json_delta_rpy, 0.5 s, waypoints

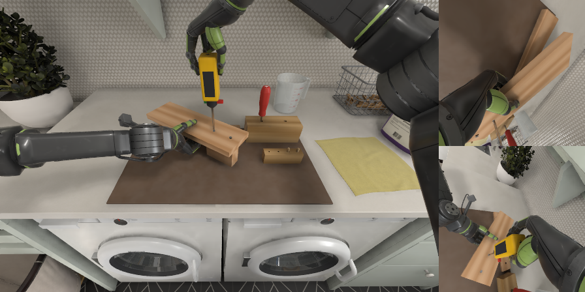R 551 32 286, 1 0 -100, 59 81 0, 32, tips -2 19 122, 24 63 124, 10 71 125, -11 44 56, -22 42 50. L 596 85 93, 86 -51 2, -12 -17 98, 12, tips 15 -32 125, 21 -61 125, 4 -58 124, -12 -55 120, -27 -56 109. Base. Head 0 41. Camera 107 1 438, 75 0 -66, 0 -100 0

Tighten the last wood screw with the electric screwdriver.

{"right": {"position": {"x": 1.0, "y": -1.2, "z": 0.2}, "rotation": {"roll": 0.0, "pitch": 0.0, "yaw": -1.1}, "grip": 0.20, "thumb": {"thumb_x": 18.2, "thumb_y": 38.4, "thumb_z": -11.6}, "index": {"index_x": -2.5, "index_y": -11.1, "index_z": -4.2}, "middle": {"middle_x": -4.3, "middle_y": -17.0, "middle_z": -6.0}, "ring": {"ring_x": 1.0, "ring_y": -1.6, "ring_z": 0.0}, "little": {"little_x": 0.4, "little_y": 0.0, "little_z": 0.1}}, "left": {"position": {"x": -1.0, "y": 1.3, "z": 2.2}, "rotation": {"roll": 0.7, "pitch": -0.8, "yaw": -0.2}, "grip": 0.00, "thumb": {"thumb_x": -1.0, "thumb_y": -24.0, "thumb_z": -9.0}, "index": {"index_x": -1.2, "index_y": 23.1, "index_z": -10.4}, "middle": {"middle_x": 0.4, "middle_y": 5.5, "middle_z": -2.7}, "ring": {"ring_x": -0.1, "ring_y": 2.7, "ring_z": -0.6}, "little": {"little_x": 0.0, "little_y": 0.1, "little_z": 0.0}}, "base": {"forward": -0.1, "left": 0.0, "turn_left": 0.0}, "head": {"pan": -0.2, "tilt": 0.0}}
